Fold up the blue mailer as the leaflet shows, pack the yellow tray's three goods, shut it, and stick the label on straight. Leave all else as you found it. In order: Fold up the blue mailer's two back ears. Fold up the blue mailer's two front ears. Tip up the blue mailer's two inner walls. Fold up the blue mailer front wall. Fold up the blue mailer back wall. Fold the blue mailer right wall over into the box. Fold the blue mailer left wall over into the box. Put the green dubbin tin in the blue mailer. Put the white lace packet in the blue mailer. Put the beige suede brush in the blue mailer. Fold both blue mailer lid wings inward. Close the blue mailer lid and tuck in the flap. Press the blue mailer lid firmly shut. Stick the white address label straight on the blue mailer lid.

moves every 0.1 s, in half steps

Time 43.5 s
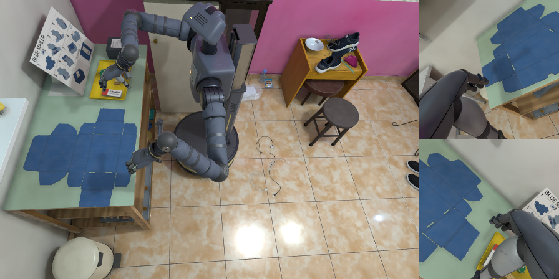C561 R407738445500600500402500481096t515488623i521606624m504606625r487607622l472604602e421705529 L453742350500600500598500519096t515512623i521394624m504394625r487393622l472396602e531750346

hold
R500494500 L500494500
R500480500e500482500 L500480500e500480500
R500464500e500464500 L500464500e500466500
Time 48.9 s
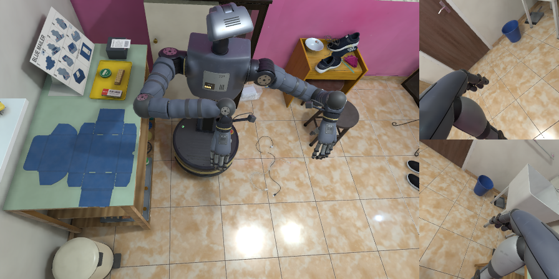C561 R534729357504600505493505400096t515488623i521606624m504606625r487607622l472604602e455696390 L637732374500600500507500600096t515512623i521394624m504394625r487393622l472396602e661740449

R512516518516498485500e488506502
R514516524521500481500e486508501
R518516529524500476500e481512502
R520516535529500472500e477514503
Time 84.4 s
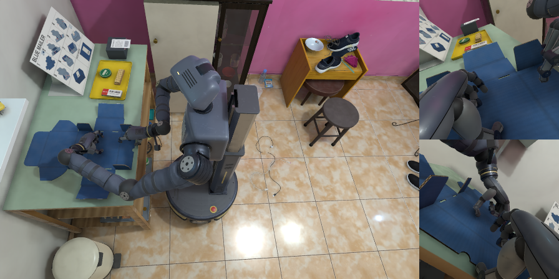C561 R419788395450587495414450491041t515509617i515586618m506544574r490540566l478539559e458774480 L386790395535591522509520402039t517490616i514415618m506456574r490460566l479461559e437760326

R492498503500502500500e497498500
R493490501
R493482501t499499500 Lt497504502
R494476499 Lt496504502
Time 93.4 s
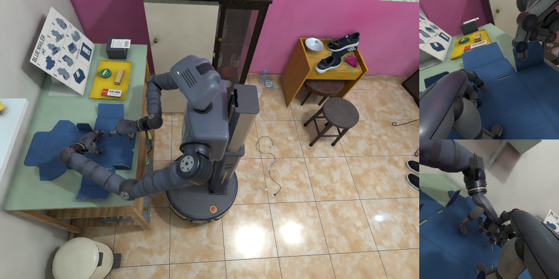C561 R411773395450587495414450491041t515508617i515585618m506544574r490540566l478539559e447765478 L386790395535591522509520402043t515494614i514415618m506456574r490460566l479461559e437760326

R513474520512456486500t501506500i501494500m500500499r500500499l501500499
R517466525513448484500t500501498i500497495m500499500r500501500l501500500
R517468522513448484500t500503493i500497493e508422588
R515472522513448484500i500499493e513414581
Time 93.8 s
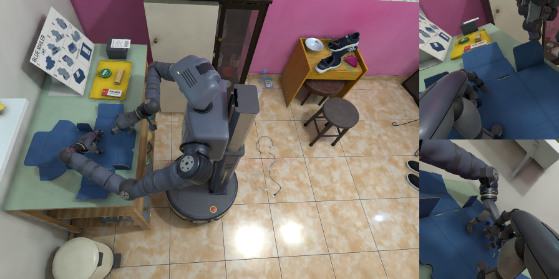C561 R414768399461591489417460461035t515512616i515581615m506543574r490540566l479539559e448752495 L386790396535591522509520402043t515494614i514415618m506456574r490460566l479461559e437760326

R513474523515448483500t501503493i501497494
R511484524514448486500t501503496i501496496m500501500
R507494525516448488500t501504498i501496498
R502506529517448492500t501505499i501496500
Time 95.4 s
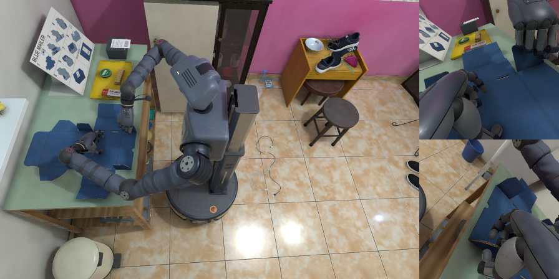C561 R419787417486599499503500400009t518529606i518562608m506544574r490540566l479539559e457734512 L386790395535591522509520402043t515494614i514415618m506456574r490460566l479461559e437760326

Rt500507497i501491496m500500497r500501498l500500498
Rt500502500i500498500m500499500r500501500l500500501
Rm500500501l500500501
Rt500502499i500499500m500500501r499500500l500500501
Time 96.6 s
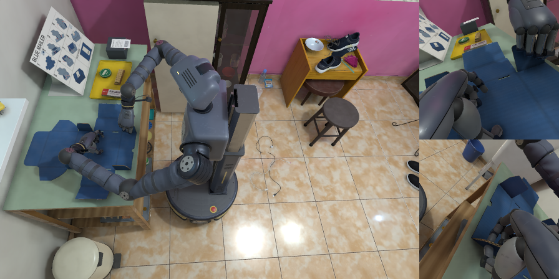C561 R419788417486599499503500400000t518536605i520551604m506544567r490542561l479540555e457734512 L386790395535591522509520402044t515494614i514415618m506456574r490460566l479461559e437760326

R497500500t502518490i503488493m500500497r500500497l500501498
Rm500500497l500501498
Rt502519488m500501498r500501497l500501498
hold
R496500501
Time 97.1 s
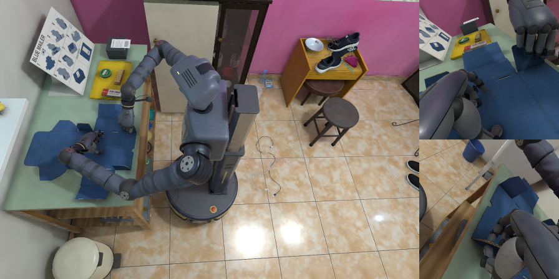C561 R419788417486599499503500400000t518536606i520551605m506545564r490543558l478541552e457734512 L386790395535591522509520402044t515494614i514415618m506456574r490460566l479461559e437760326

Rm500500499r500500498l500501499
hold
Lt495506501
hold
R493498501502500496500
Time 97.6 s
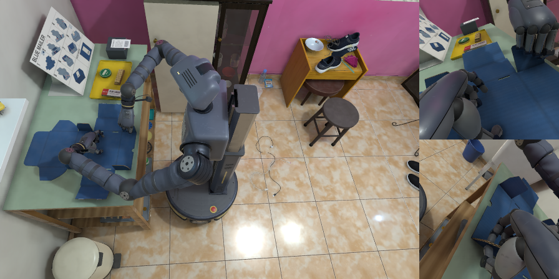C561 R419788417486599500503500400000t518536606i520551605m506545563r490543557l478542551e457734512 L386790395535591522509520402044t514494615i514415618m506456574r490460566l479461559e437760326

R487490500501500489500
R480482498501500482500 Lt496506500
R473476498500502477500
R466474499500502474500e467484478
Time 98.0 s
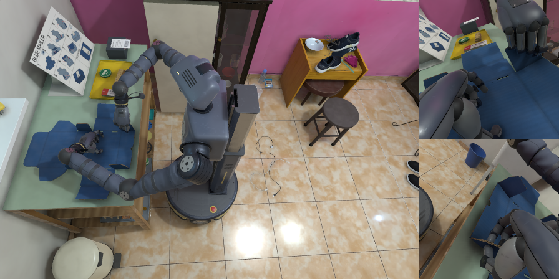C561 R416785417501600500503500400000t518536606i520550605m506546564r490543556l478542551e453734509 L386790395535591521509519402043t513494614i514415618m506456574r490460566l479461559e437760326

R462476497500500474500e464490470 Lt497507500
R458480495502500473500e463496466
R455484495500502472500 Lt499507501
R455488495500502474500 Lt501506501
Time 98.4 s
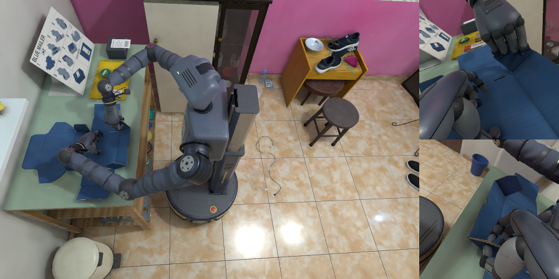C561 R409782417519598501503501400000t519535607i520550605m506546564r490543556l478542551e445733502 L386790395535591521509519402045t511495613i514415618m506456574r490460566l479461559e437760326

R458494495499500476500 Lt502506501
R466496496501500482500 Lt503505501
Lt504504501
R498500497501502504500 Lt504504502
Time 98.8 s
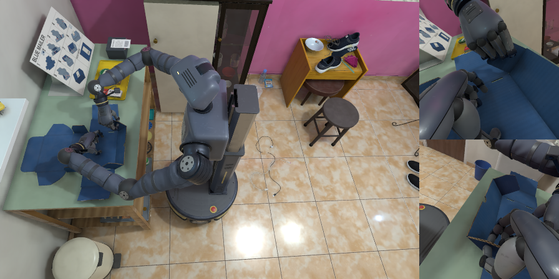C561 R404781417531595502504501400000t519535607i520550605m506546564r490543556l478542551e440733496 L385790395535591521509519402047t511497613i514415618m506456574r490460566l479461559e437759326

R518500496498502517500 Lt505504502
R534502498498502527500
R543506499499500531500 Lt504504501
R537504499500500526500
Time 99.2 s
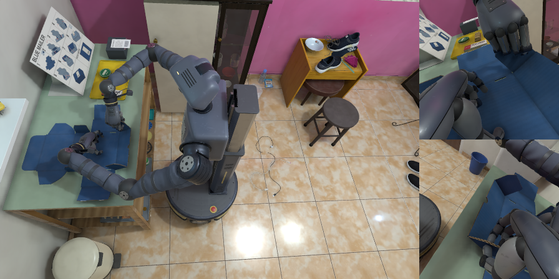C561 R411782417512599501503500400000t519536607i520550605m506545563r490543556l478542551e446733503 L386790395535591521509519402048t517498614i514415618m506456574r490460566l479461559e437760326

hold
R504498502 L503514500t498503501
Lt496503501
R498498501500500500500 Lt495503501
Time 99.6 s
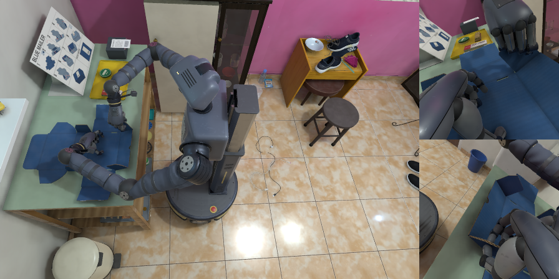C561 R412783417509600501503500400000t519536607i520551605m506545563r490543556l478542551e449733505 L386790395536591521509519402048t519499614i514415618m506456574r490460566l479461559e437760326

Rt500519486 Lt494502500
Rt499510493i501494496 Lt493502500
Rt501500500i500499500 L502514499t493502500
Rt500498500i500501500 Lt492502501
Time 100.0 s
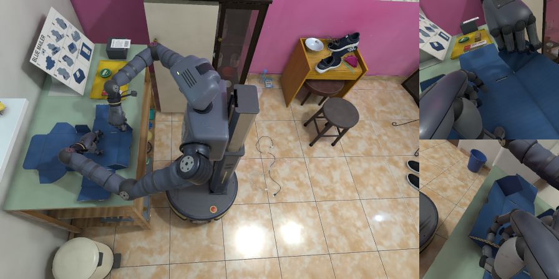C561 R412783417509600501503500400000t520535608i521551606m506545563r490543556l478542551e449733505 L386790395536591521509519402048t518499614i514415618m506456574r490460566l479461559e437760326

Rt500498500i498502500
Rt500497499i499504500 L500514497t492502500
Rt499495499i498508501m500500502r500499502l500499501 Lt492501500
Ri499508501m500497505l501497503 Lt491502500
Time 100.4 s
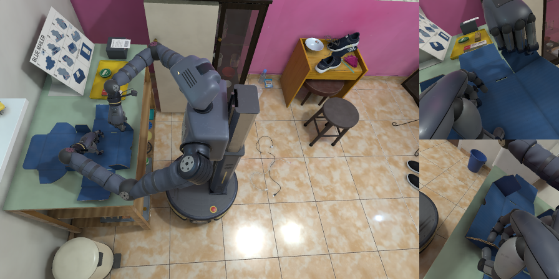C561 R412782417509600501503500400006t519530607i519557606m506545564r490543557l478542551e449733505 L386790395536591521509519402048t516498614i514415618m506456574r490460566l479461559e437760326

Rt499500500i499506502m500500506r500497504l501498506 Lt491502500
Rt499502500i499504501m500500506r500497504l500500504
Rm500500506r500498504l500500503 Lt491502500
R497484500t499497499i499505500m500500502l500500502 Lt490502500
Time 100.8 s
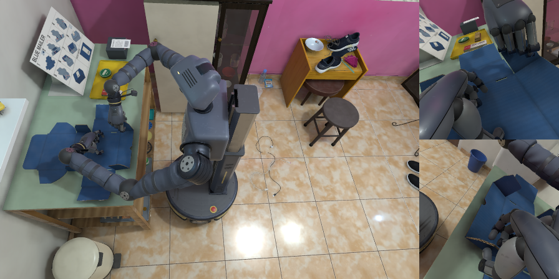C561 R413782417509600501503500400007t518531607i518563607m506543572r490539562l478540556e449733505 L386790395536591521510519402048t516498614i514415618m506456574r490460566l479461559e437760326

R497450500m500500502r500500502e495474504
R498432494498506501500t499494500i499506500m500500502r500500502l500500502e498468507 Lt490501500
R497440487497518502500r500500502e502472509
R497460480495532504500t499496500i499504500 Lt490501499
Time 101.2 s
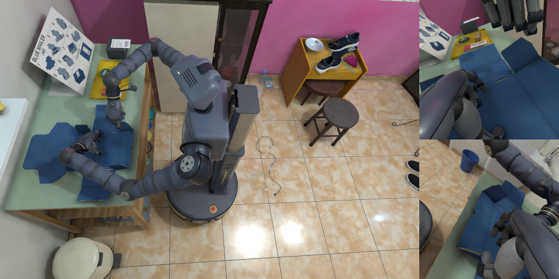C561 R412769415507600498494499400016t517525606i517569607m506543574r490539565l478540559e448727507 L386790395536591521510519402047t515498615i514415618m506456574r490460566l479461559e437760326

R498478471493544508500r500501501
R498486466492550509500t500496500i500504500r500501501l501499501 Lt489502499
R500488464490552510500t500497500
R500490464490552510500t500496500i500504500
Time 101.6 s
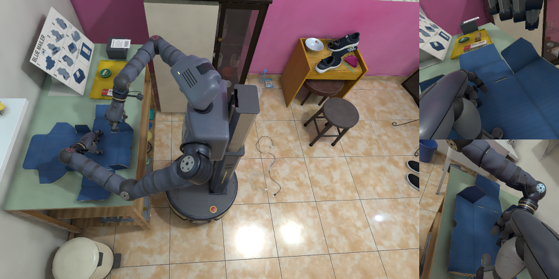C561 R413765407498600491458491410023t517521606i517573608m506543574r490540566l479539560e450725508 L386790395536591521510519402048t514498614i514415618m506456574r490460566l479461559e437760326

R501492463490552510500
R503498465490552510500t499496501i499504500
R505504471490554513500
R507512477490554516500t499495503i499505503
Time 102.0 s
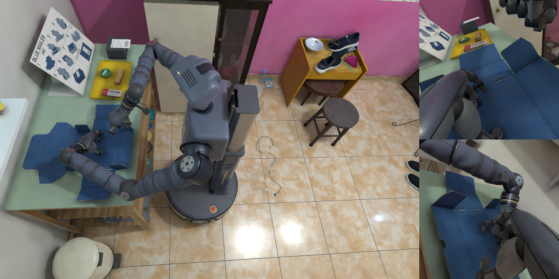C561 R414765400484598488428480434029t516516607i516577608m506543574r490540566l479539560e446730504 L386790395536591521510519402048t514498614i514415618m506456574r490460566l479461559e437760326

R509520480491552517500e473554453
R514526482491550517500t499495506i499505506e473562440
R515530483489550519500e477572426
R516532485491552520500t500495507i500504507e480578416 Lt491502500
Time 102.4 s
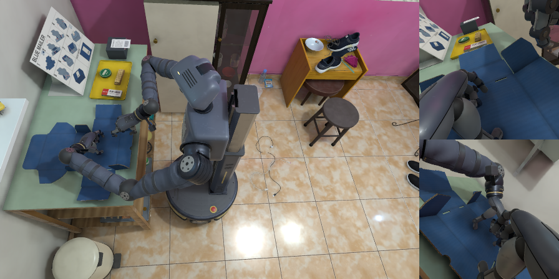C561 R417770396467594489412465467037t515511613i515583614m506543574r490540566l479539560e441744492 L386790395536591521510519402048t514498614i514415618m506456574r490460566l479461559e437760326

R516534485492552519500e484576406
R513528487494540515500t500498503
hold
R497506500501504502500
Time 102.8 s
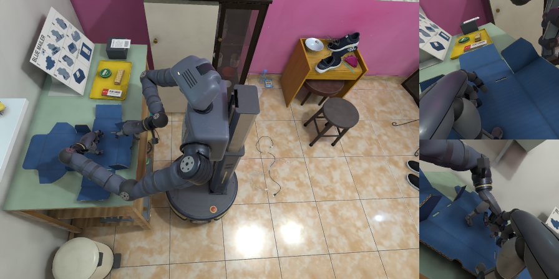C561 R419774395456590494411456489041t515508617i515585618m506543574r490540566l479539560e440755477 L386790395536591521510519402047t514498614i514415618m506456574r490460566l479461559e437760326

hold
hold
Lt492502500
R497506500500500500500
R498528501500500503500
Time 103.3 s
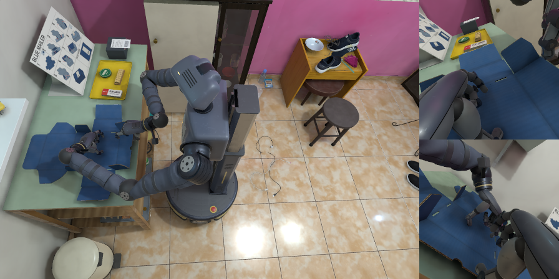C561 R419775395456589494411455489041t515508617i515585618m506543574r490540566l479539560e440756477 L386790395536591521510519402047t514498614i514415618m506456574r490460566l479461559e437760326

R500550503499500506500
R502562503499500508500
R500558503499498508500e517516512
R488538502e507502509
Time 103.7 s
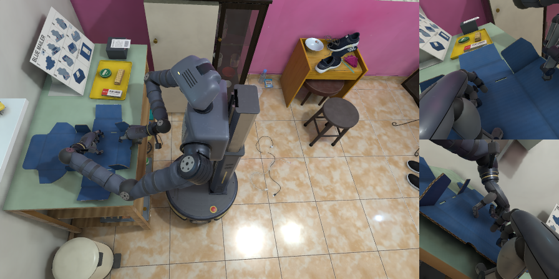C561 R420787395451587494414450488041t515508617i515585618m506543574r490540566l479539560e444760479 L386790395536591521510519402047t514498614i514415618m506456574r490460566l479461559e437760326

R476514499498500501500e499496506
R473502498e497492502
R473496498
R479484499
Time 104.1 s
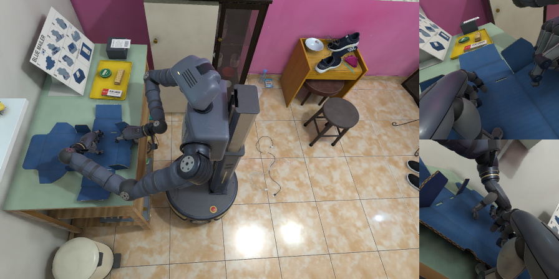C561 R415786395450587493414450489041t515508617i515585618m506543574r490540566l479539560e443759480 L386790395536591521510519402047t514498614i514415618m506456574r490460566l479461559e437760326

R483474498
R482466499
R479464499
R473466498 Lt493502500
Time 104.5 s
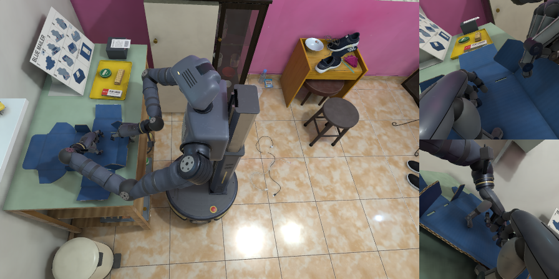C561 R411779395450587493414450489043t515507618i515585618m506543574r490540566l479539560e441756480 L386790395536591521510519402047t514498614i514415618m506456574r490460566l479461559e437760326

R470468498e483474498
R466472499t500503500
R462476497t500503499
R460482498t500504499 Lt494503500
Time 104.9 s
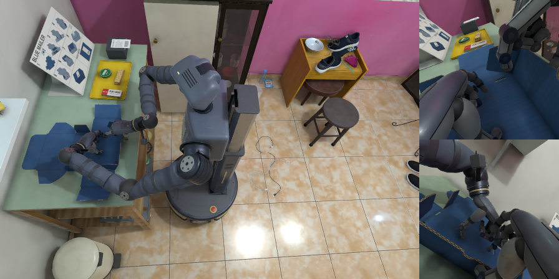C561 R404773394450587493414450489043t515506618i515585618m506543574r490540566l479539560e439751481 L386790395535591521509519402047t513497614i514415618m506456574r490460566l479461559e437760326

R463490499500500497500
R470502498501500489500t500504499 Lt495503500
R480514498504500479500
R486522498503500475500e493490498 Lt496503500
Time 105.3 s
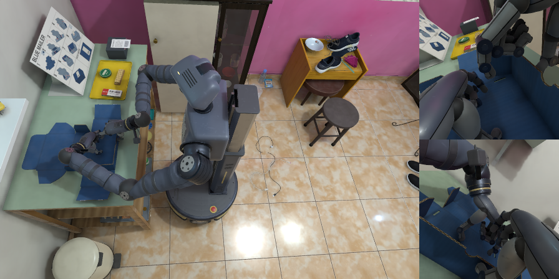C561 R400774394457590494411457488041t515509617i515585618m506543574r490540566l479539560e437749480 L386790395535591521509519402047t512498614i514415618m506456574r490460566l479461559e437760326

R490528500503500475500 Lt497503501
R493528501504500476500
R493530501504500476500
R494530499504500476500
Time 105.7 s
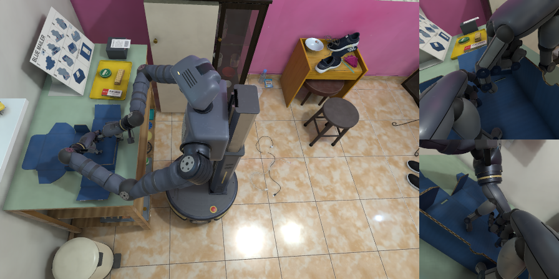C561 R399780394476597497404476487040t515509617i515585618m506543574r490540566l479539560e436748480 L386790395535591521509519402047t513497614i514415618m506456574r490460566l479461559e437760326

R494530499504500476500 Lt498504500
R496530498503500478500t500501500
R497530500503500478500 Lt498504501
R497528500503500478500
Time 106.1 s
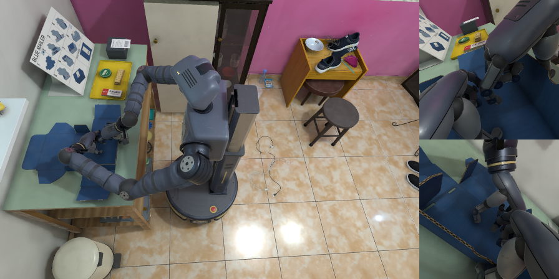C561 R400785394491600499401491487040t516509617i515585618m506543574r490540566l479539560e436749478 L386790395535591521509519402047t513498614i514415618m506456574r490460566l479461559e437760326

R497526500503500478500t499500500e495496494 Lt498503501
R498526501503500478500
R498530501504500479500
R498536501503500485500t500499500 Lt499504501
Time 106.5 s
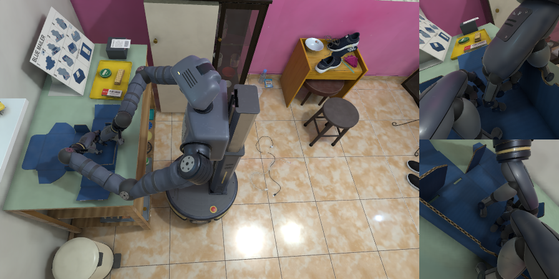C561 R400789394507600501401507487040t515509617i515585618m506543574r490540566l479539560e435748477 L386790395535591521509519402047t513497614i514415618m506456574r490460566l479461559e437760326

R501534502
R501522502501500494500 Lt499504501
R498518501503500490500
R496514501501500492500 Lt500504501
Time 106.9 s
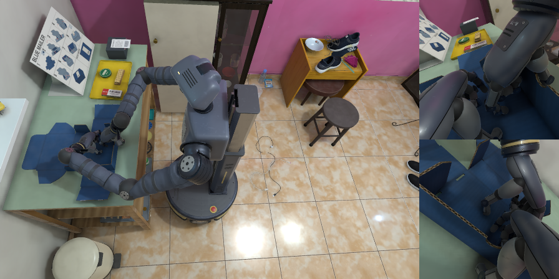C561 R401791393511599501402511487040t515508617i515584618m506543574r490540566l479539560e435749476 L386790395535591521509519402047t514498615i514415618m506456574r490460566l479461559e437760326

hold
Ri500502500 Lt500504501
R501514502502500496500i500503500
L502510499t501497499i501504494
Rt501499501 L502474499t501491499i501502500
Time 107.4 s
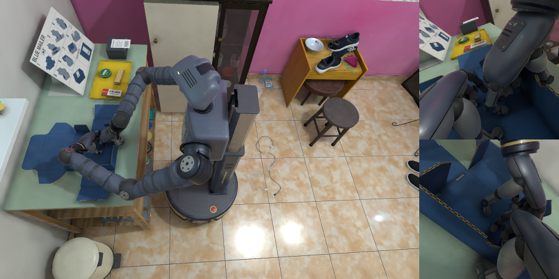C561 R401791393512599501402512487040t515508617i515584617m506543574r490540566l479539560e435749476 L386790395536591521509519402044t514496614i515418615m506456574r490460566l479461559e437760326

Ri500503501 L499434496t502484498i501508500m500500498r500500498l500500499
L489416486501498504500t502477495i502516498m500500497r500500497l500500497
Ri499504501 L478430472496498508500t501479494i502519494m500500497
Rt500501500i499504501 L462456456492500512500t500503495i499496493m500500502r500500501l500500501
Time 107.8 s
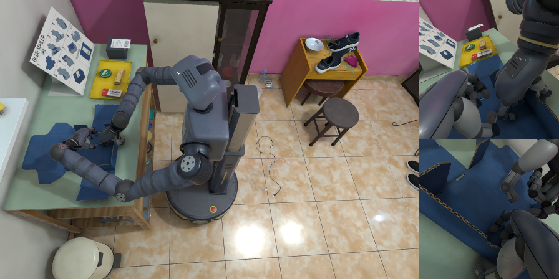C561 R401791393512599500402512487042t515507618i515584618m506543574r490540566l479539560e435749476 L383774391531593520509518402012t516472609i517434612m506456571r490460564l479461557e434755323

Rt500502500 L450478440490500516500t500510497i499491494
Ri500505501 L443492428488500520500t501507498i500494496
L439500423486500521500t501502499i501504498
Rt500501499 L436502423485500522500t500496498i501509498m500500499r500499499
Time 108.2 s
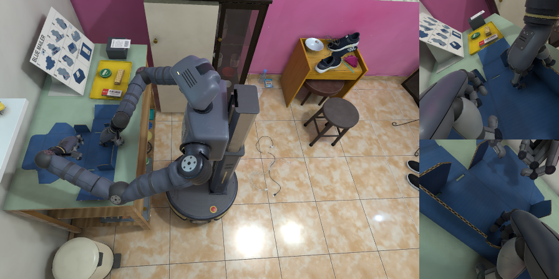C561 R401791393512599500402511487040t515508618i515584618m506543574r490540566l479539560e435749476 L370772375517598511507510401024t517481607i517428607m506456574r490460566l479461559e431747319

Rt500500499i500505501 L436504423485500522500t500496500i500501500m499500500r500500501
L435504421485500522500t500494499i500503499m500500499r500500499
Ri500506501 L440504428486500521500t501499500i500499501m500500501r500500501
L462502456491500515500t500500499i500504500m501500500r500499500
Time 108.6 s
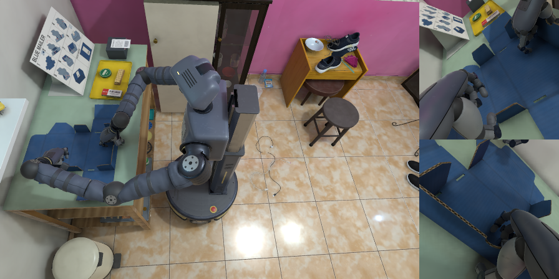C561 R400791393511599500402511487040t515508617i515585618m506543574r490540566l479539560e435749476 L357772358501600500506500400018t517477606i517431607m506456574r490460566l479461559e429739316

L488502484t500496499i501507498m500500497r500499498l500500498
Lt500499500i500501500m499500500r500500501l501500500
Lt500500501i499496501m500500501r500501501l500500501
Ri499506501 Lm500500502
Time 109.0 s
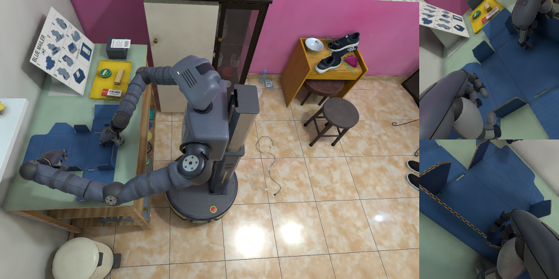C561 R401791393511599500402511487041t515508617i515585618m506543574r490540566l479539560e435749476 L356772358500600500506500400016t517475606i517433607m506457574r490460566l479461559e429738315

Ll500500501
Rt499500501 L496504501
Ri500507501 L494506502
Rt499500501
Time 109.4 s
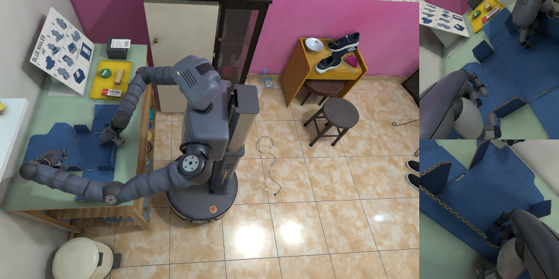C561 R401791393511599500402511487041t514508618i515585618m506543574r490540566l479539560e435749476 L356773358500600500506500400018t517476606i517430608m506456574r490460566l479461560e428738316

hold
hold
L496532498t500497500i500502500
Rt501500500 L496562498t501496499i501504499m500500499r500500499l500500499
Rt501500499 L496562498t501497500i501503500m500500501r500499500l501500500
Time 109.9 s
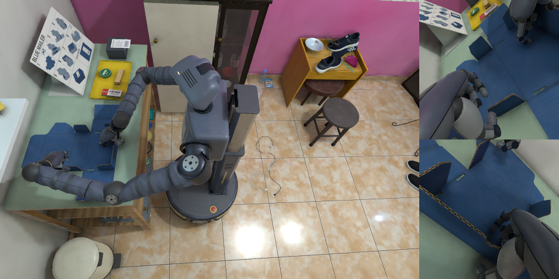C561 R401791393511599500402511487042t514508618i515586619m506543574r490540566l479539560e435749476 L356779358500600500506500400015t517474606i517432607m506456574r490460566l478461560e429740317

L496544501t501497500i501505500m500500501
L497538500i500504501
L499534498t500498500i500504500
Rt500501500 L497520500t500498500i500502500m500500499
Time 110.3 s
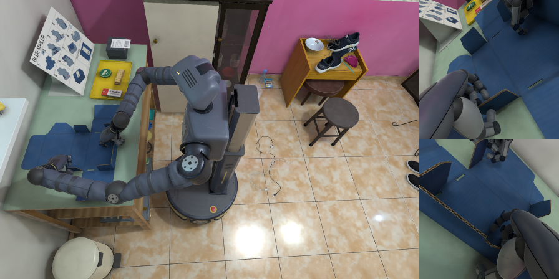C561 R401791393511599500402511487042t515508617i515586619m506543574r490540566l479539560e435749476 L356787358500600500506500400009t518471606i518437608m506457573r490459566l479461560e430743318

Ri500505500 Lt500500499i500502499
R500516503 Lt500496498i501505498m500500501r500500498l500500498
Ri500504500 Lt501492497i502509496m500500498r500500497l500500497
L499508498t501487495i502513494m500500497r500500497
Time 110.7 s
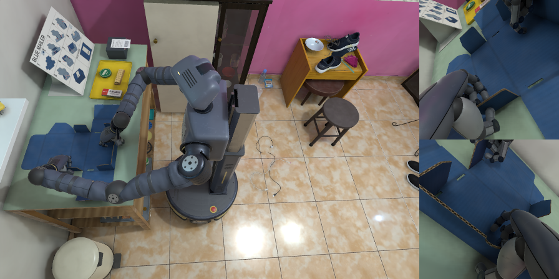C561 R401791393511599500402511487041t515509617i515587618m506543574r490540566l479539560e435749476 L356788358500600500506500400003t518467605i519442606m506457570r490459565l479461558e430743318

Lt502485493i503513493m500500497r500500497l501500497
Rt500499500i500504501 Lt501488495i501507497m500500497r500500497
Lt502484493i502508497m500500497r500500497l500500498
Ri500503501 Lt502484492i502509496m500500497r500500497l500500498
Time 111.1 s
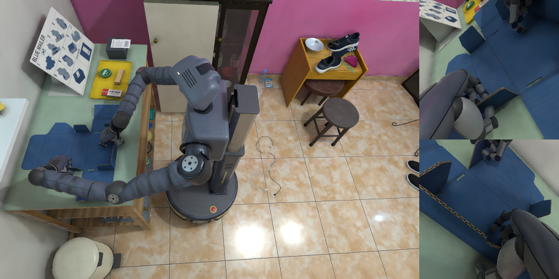C561 R401791393511599500402511487042t515508617i515586618m506543574r490540566l479539560e435749476 L356788357500600500506500400000t518464604i520449603m506455568r490460561l479461555e430743318

Rt499500501 L498504504t502483491i502511495m500500497l500500498
Lm500500497r500499497l500499498
Lm500500497l500499498
hold
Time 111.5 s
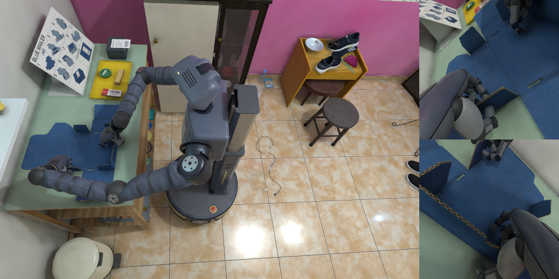C561 R401791393511599500402511487042t514508618i515586618m506543574r490540566l479539560e435749476 L356788358500600500506500400000t518464605i520450604m506453567r490459558l479460552e430743318

L497508500r499499498l500499499
Rt500500499
Ri499502501
L498506501500500500500
L503498500499500506500e507508477
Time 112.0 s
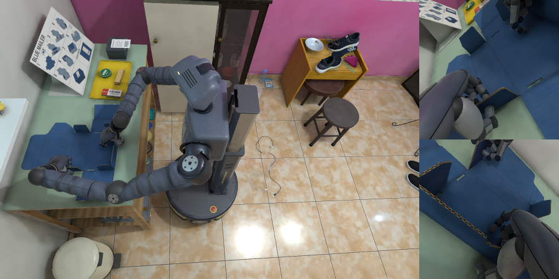C561 R400791393511599500402511487042t515508617i515586618m506543574r490540566l479539560e435749476 L356788358500600500506500400000t518464605i520450604m506453566r490458556l478459551e430743318

Rt501501500i500502501 L510488503499500511500i502511493r500499499l500499499
L520478502500500523500
L528474503499500531500
L537474504499500537500
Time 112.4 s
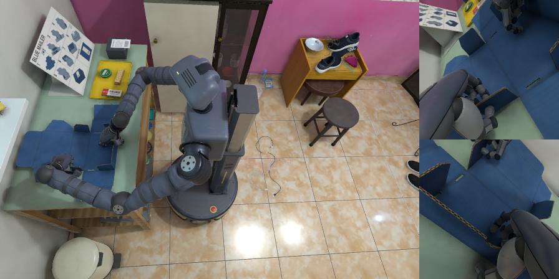C561 R400791393511599500402511486040t515509617i515584618m506543574r490540566l479539560e435749476 L359785357484599498506499400000t517464606i520450605m506453566r490457556l478458550e436750307

L541476506499500541500t503482488
Rt500499500 L542482508501500540500
Ri499506500 L543486509500500538500
Ri499507500 L544492511499500534500m500501498
